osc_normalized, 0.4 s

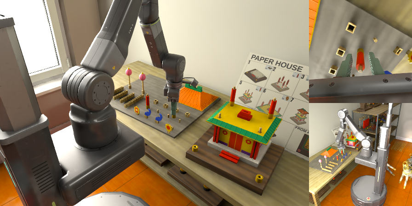R 460 -7 52, 0 0 -100, -82 -58 0, 36. Base. Camera -261 -605 651, 61 61 -52, 70 -72 -2

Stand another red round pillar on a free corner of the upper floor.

[0.002, 0.000, -0.002, 0.000, 0.000, 0.000, 0.80, 0.000, 0.000, 0.000]
